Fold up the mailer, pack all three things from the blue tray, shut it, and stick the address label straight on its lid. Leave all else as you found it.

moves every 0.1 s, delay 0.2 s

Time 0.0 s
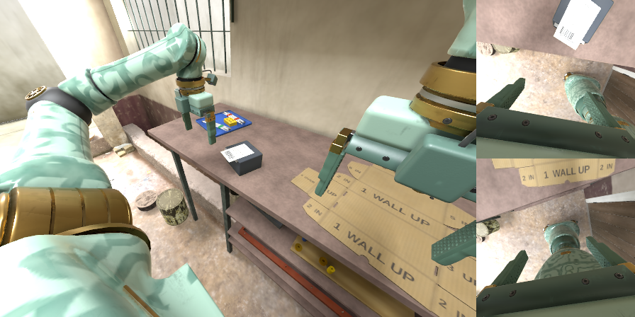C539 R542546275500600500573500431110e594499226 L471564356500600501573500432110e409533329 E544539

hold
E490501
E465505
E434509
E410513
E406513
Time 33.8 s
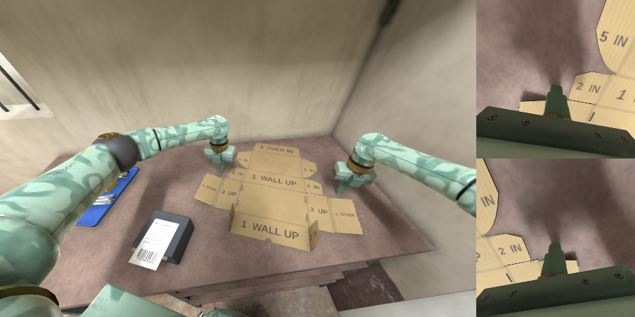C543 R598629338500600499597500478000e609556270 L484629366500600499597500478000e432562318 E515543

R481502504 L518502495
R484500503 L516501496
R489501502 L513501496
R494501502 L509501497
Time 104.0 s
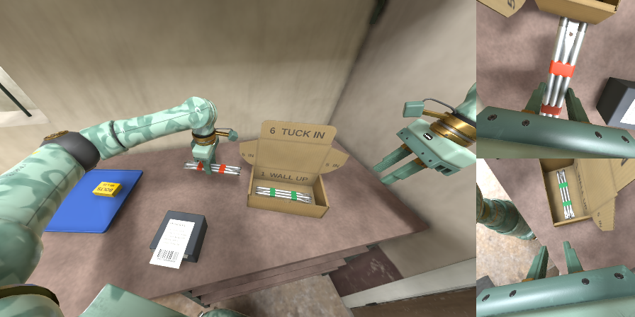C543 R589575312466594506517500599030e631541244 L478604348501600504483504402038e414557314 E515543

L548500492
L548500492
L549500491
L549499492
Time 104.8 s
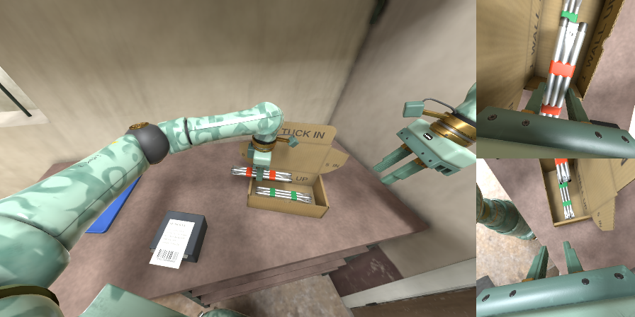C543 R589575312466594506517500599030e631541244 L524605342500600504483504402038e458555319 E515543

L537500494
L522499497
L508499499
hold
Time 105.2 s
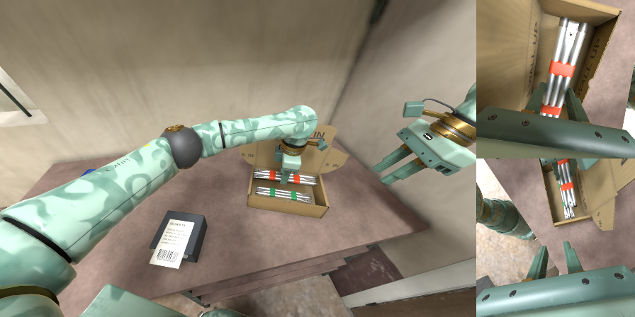C543 R589575312466594506517500599030e630541244 L542605339500600504483504402038e474554314 E516543

hold
hold
hold
L500513500
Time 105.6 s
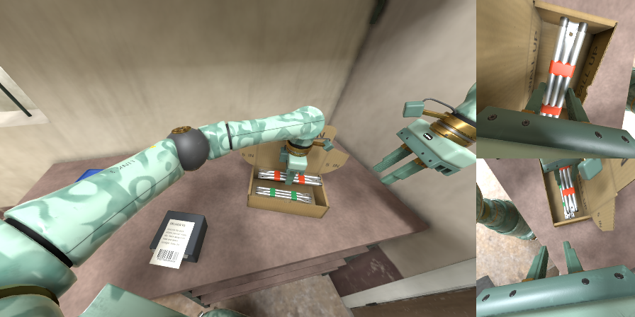C543 R589575312466594506517500599030e631541244 L543606339501600504483504402038e474554314 E516543

L499528500
L499537499
L500537499
L500530500
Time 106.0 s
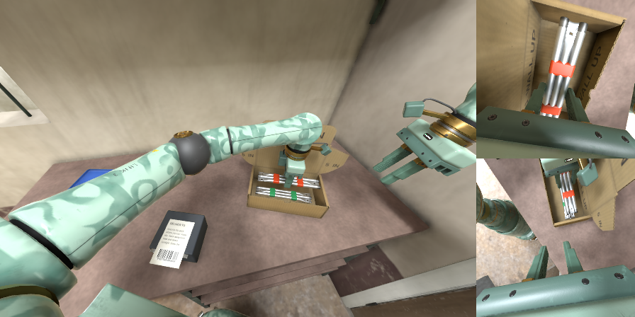C543 R589575312466594506517500598030e631541244 L542612339501600504483504402038e474558313 E515543

L499520500501500500515
L499512499
L500507499
hold
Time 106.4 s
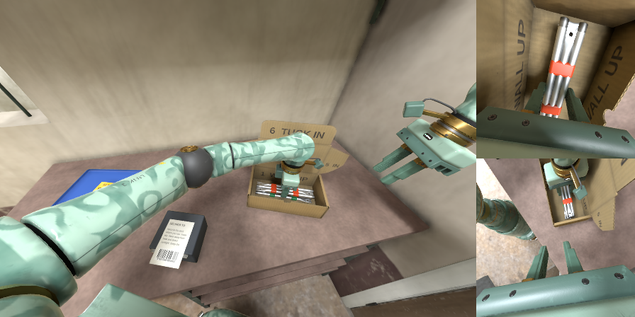C543 R589575312466594506517500598030e631541244 L542626339500600504483504402053e475565310 E515543

L500499500
L499492499
L499484498
L499471497
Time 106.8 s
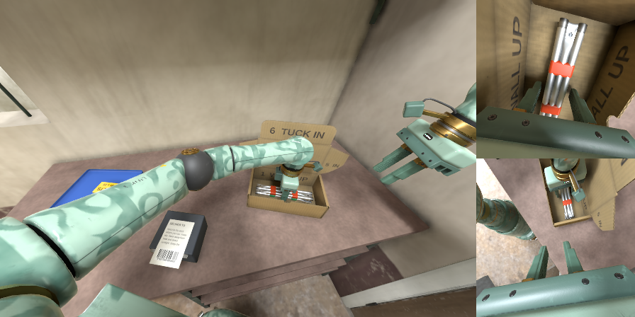C543 R589575312466594506517500599030e631541244 L542627339500600504483504402053e476566310 E515543

L496461497
L484466499
L470477502499500500500
L459488505
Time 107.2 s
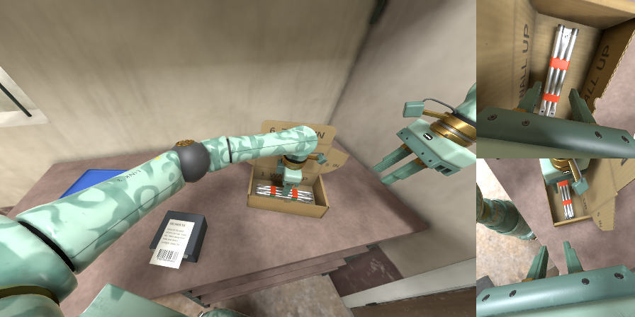C543 R589575312466594506517500599030e631541244 L541613338501600505483505402053e470559315 E515543

L453494508
L450498508
L450498508
L450498508
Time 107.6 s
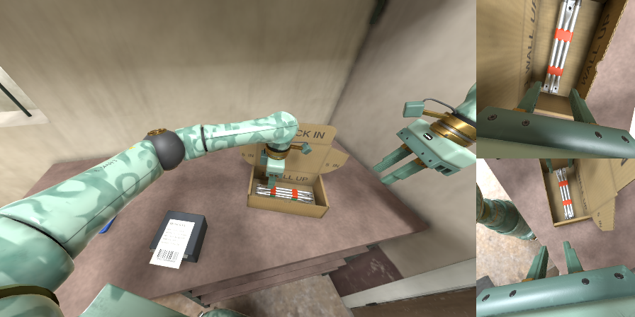C543 R589575312466594506517500599030e631541244 L526609340501600505483505402053e456558319 E515543

L449498508
L449498508
L449498508
L450498508
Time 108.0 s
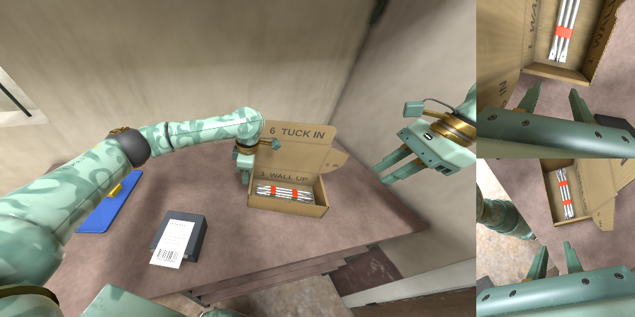C543 R589575312466594506517500599030e631541244 L502608344501600505483505402053e431558319 E515543

L450498508
L450497508
L451497508
L451498505
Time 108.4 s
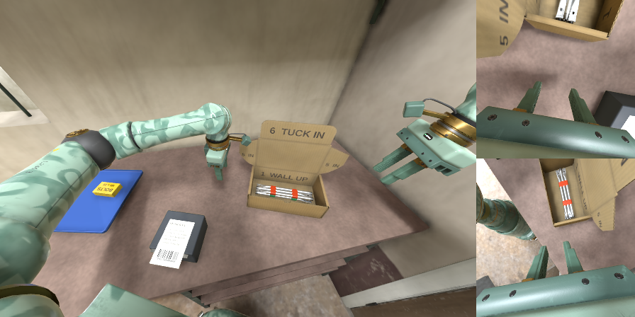C543 R589575312466594506517500599030e631541244 L483607347501600504483505402053e417557316 E515543

L451499502500499500500
L450499499
L449500496499499501500
L450500495499498501500
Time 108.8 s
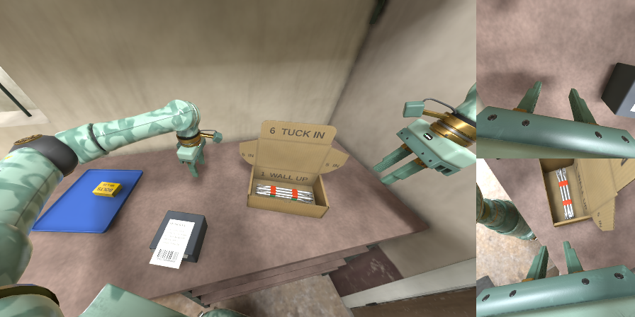C543 R589575312466594506517500599030e631541244 L461606349501600504483504402053e400556308 E515543

L451500496499498500500
L451499496
L450500496499499500500
L450500496
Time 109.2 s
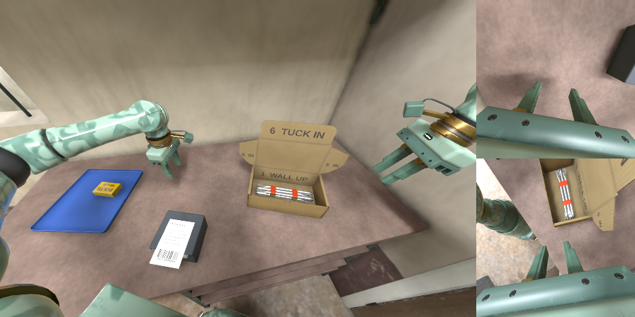C543 R589575312466594506517500599030e631541244 L436606347501600503485503401053e383552293 E515543

L450500496499499501500
L450499496500498501500
L450499495500498501503
L450500495
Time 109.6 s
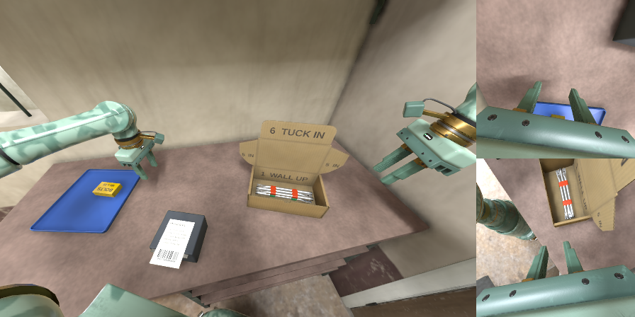C543 R589575312466594506517500599030e631541244 L417606345501600502486502401053e377549285 E515543

L450500496499499500500
L450500496
L451500496500499501500
L453499496500498501500
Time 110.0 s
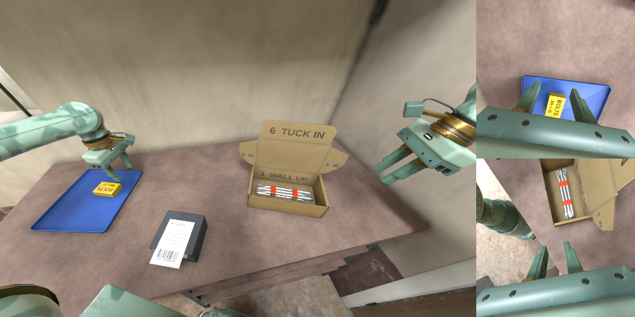C543 R589575312466594506517500598030e631541244 L395606343500600501488501401056e371544276 E515543

L457499496
L472499497
L487500499
hold
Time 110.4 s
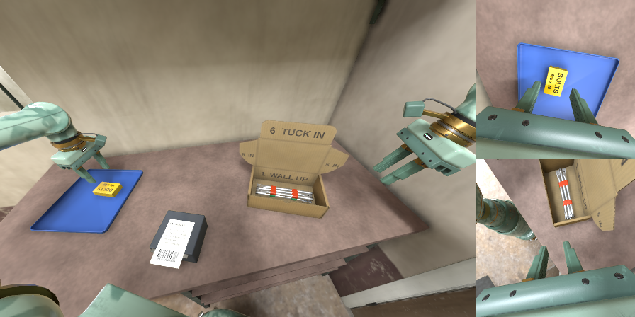C543 R589575312466594506517500598030e631541244 L375606341500600500490500400056e369541270 E515543

hold
hold
hold
L500514499500500500511
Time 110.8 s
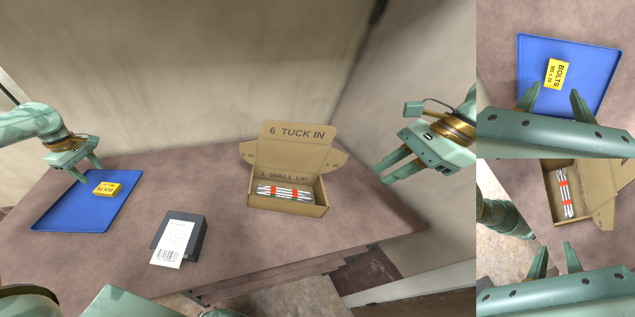C543 R589575312466594506517500598030e631541244 L372606341500600500490500400056e369541270 E515543

L500528498499501500517
L500533498499502500500
L500531499
L500526499
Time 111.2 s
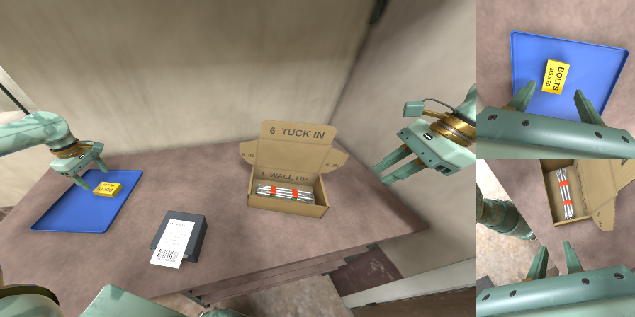C543 R589575312466594506517500599030e631541244 L372614341500600499489499401073e369542271 E515543

L500521499
L500518499
L499514499
L500508499
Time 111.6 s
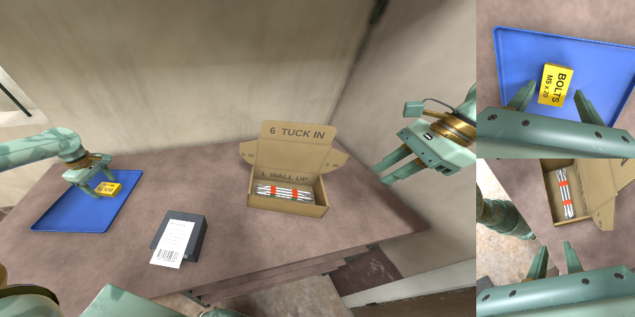C543 R589575312466594506517500599030e631541244 L372626341500600499489499401073e371546274 E515543

hold
hold
L500499500501500500496
L500500500
L500500500500500500496
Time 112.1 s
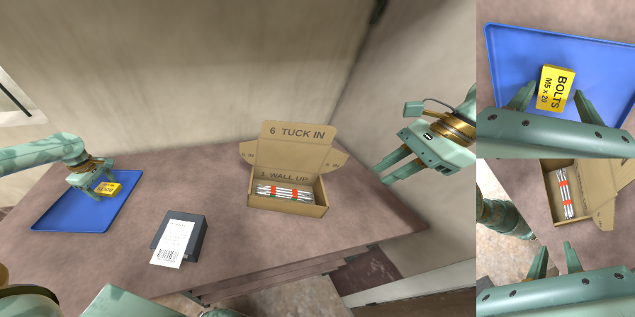C543 R589575312466594506517500598030e631541244 L372628341500600499489499401073e371547274 E515543

L500500500
L500500500500500500496
hold
L500499499500500500496
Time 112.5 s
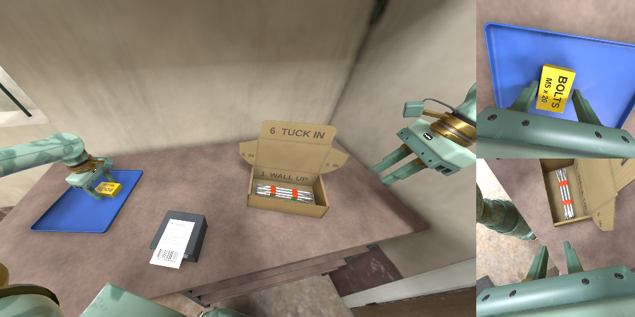C543 R589575312466594506517500598030e631541244 L372628341500600500489500401060e371547274 E515543

hold
L500499500500500500496
L500500500
L500500500500500500496
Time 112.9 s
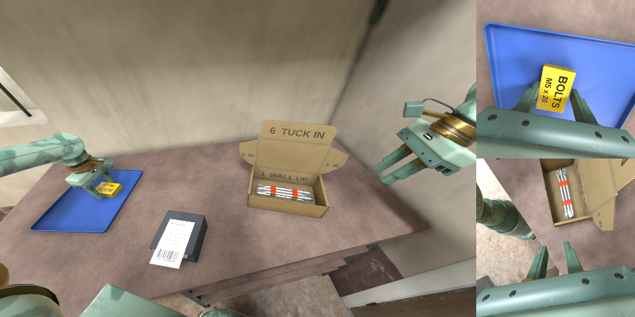C543 R589575312466594506517500599030e631541244 L372628341500600500489500401056e371547274 E515543

hold
L500500499500500500496
hold
hold
hold
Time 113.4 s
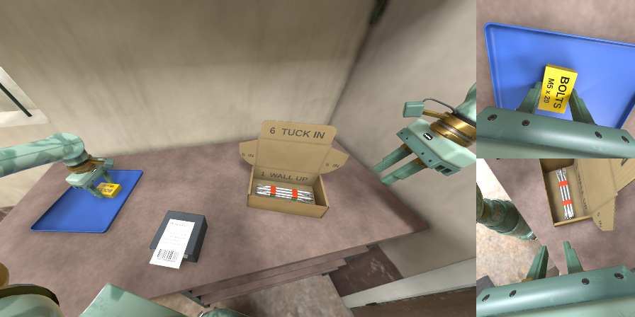C543 R589575312466594506517500599030e631541244 L372628341500600500489500401049e371547274 E515543

L500490500
L502479500
L509472501
L518471501
L530471503
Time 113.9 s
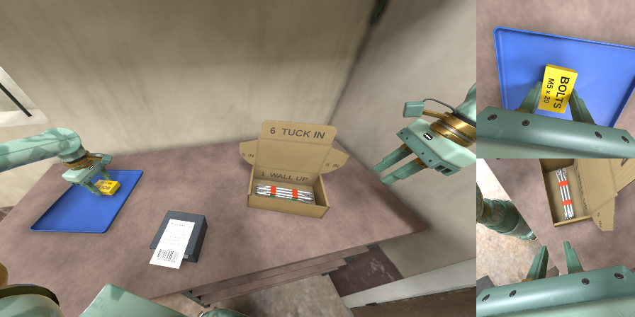C543 R589575312466594506517500599030e631541244 L373623341500600500489500401049e371545273 E515543

L539473503
L544478503
L547484504500501499500
L548491504
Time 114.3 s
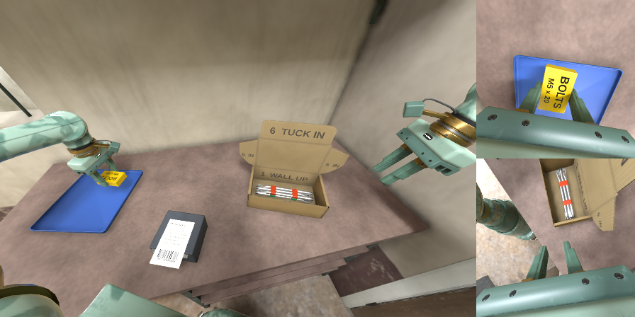C543 R589575312466594506517500599030e631541244 L386611342499600500489500401049e370543273 E515543

L549495504500501499500
L550496504501501500500
L551496503501501500500e514508523
L550496503501501499500
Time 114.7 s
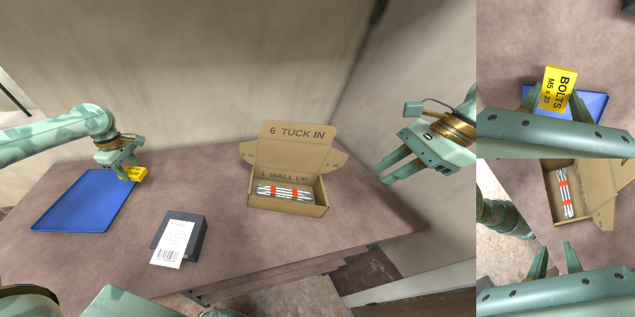C543 R589575312466594506517500599030e631541244 L408607344500600501487501401049e373547279 E515543

L550496504500502499500
L550497504
L549496503501501500500
L550496503
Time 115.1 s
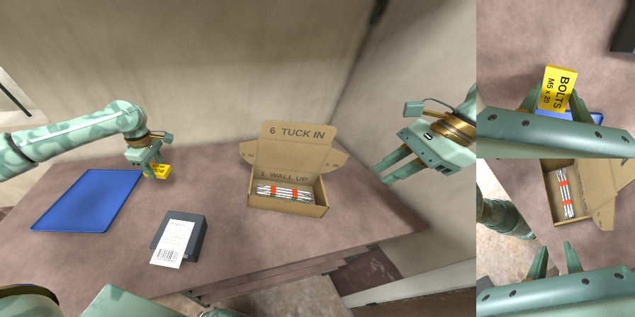C543 R589574312466594506517500598030e631541244 L432606347500600502485502401049e383552293 E515543

L550496503501501499500
L550496504
L549496504501501499500
L548497500501501500500
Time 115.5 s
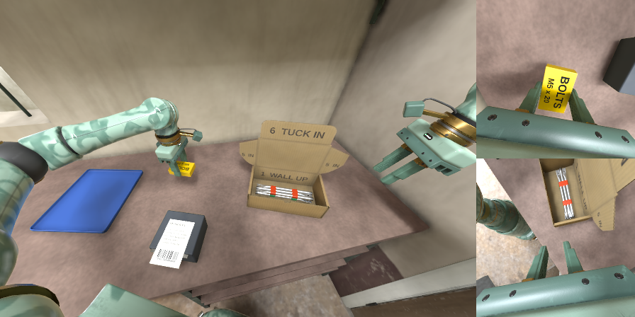C543 R589574312466594506517500598030e631541244 L451604348500600503484503401049e392555302 E515543

L549498497
L549499495
L549500493
L549500492
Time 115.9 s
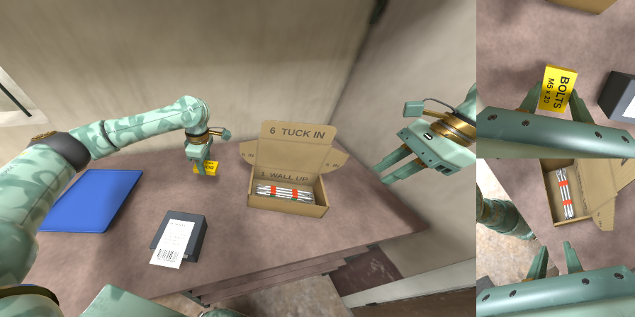C543 R589574312466594506517500598030e631541244 L476604348500600504483504401049e412556314 E515543

L549500492
L549500492
L548500492
L548501492
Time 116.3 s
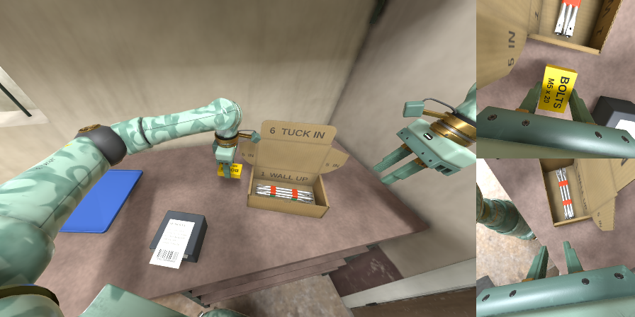C543 R589574312466594506517500598030e631541244 L497604345500600504483504401049e430556319 E515543

L549500492
L549500492
L549500492
L549500493
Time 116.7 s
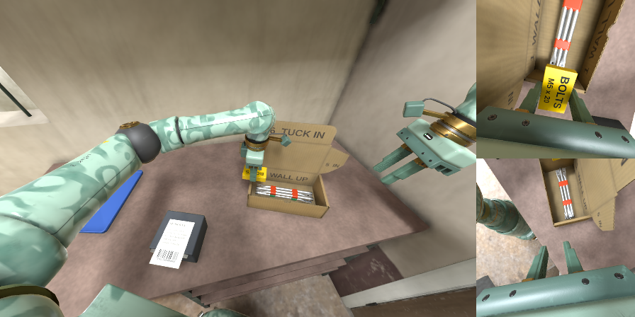C543 R589574312466594506517500599030e631541244 L516605343500600504483504401049e445555321 E515543

L547500493
L538500494
L527500495
L514499498
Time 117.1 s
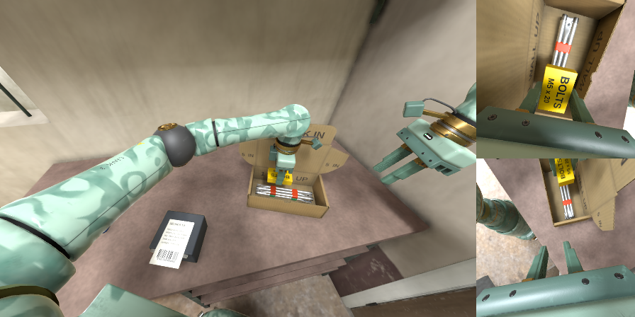C543 R589574312466594506517500599030e631541244 L537605340500600503483503401049e466554317 E516543

hold
hold
hold
L500514500
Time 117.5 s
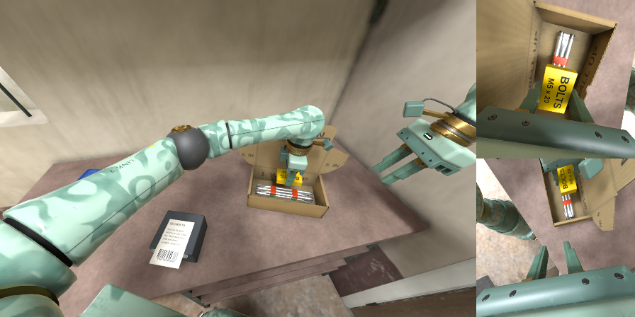C543 R589574312466594506517500599030e631541244 L542605339501600504483504401049e474554314 E515543

L500528500500501500500
L500532500
L500528500
L499522500501500500500
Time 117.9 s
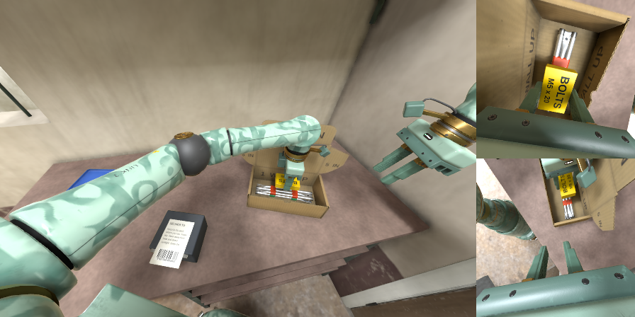C543 R589575312466594506517500598030e631541244 L542613339501600504483504402049e474557313 E515543

L499516499501500500516
L500508499
hold
hold
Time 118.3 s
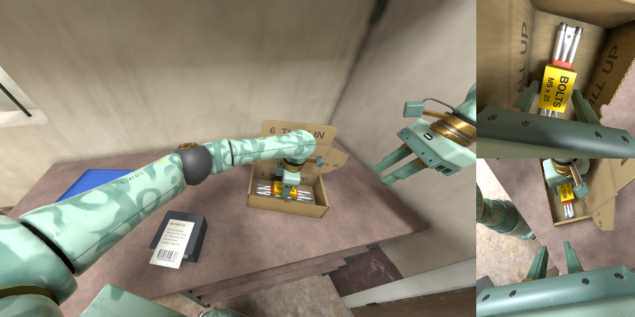C543 R589574312466594506517500598030e631541244 L542623339501600504483504402065e475563311 E515543

L499497499
L499485498
L497472497500500500497
L490465496499500498500
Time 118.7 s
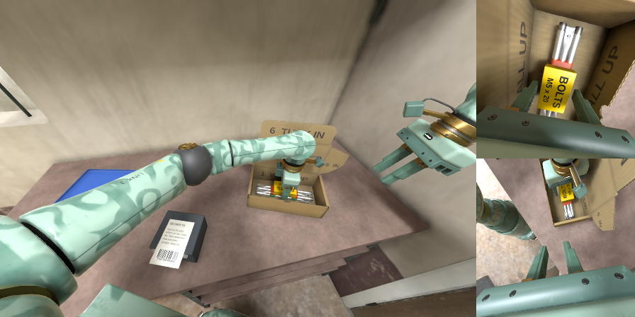C543 R589574312466594506517500599030e631541244 L542622339501600504482504402065e475563311 E515543

L482463496498500497496
L471464499498500495500
L463467501497500493496
L459469501496500492500
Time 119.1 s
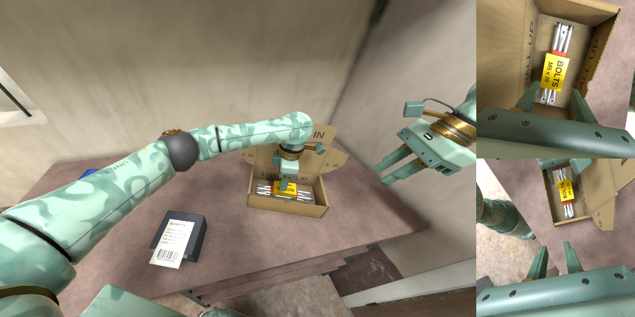C543 R589574312466594506517500599030e631541244 L537606338504600504483504402058e467557316 E515543

L459470501496500492496
L460470501497500492500
L460469501497501493496
L459469501497501493500
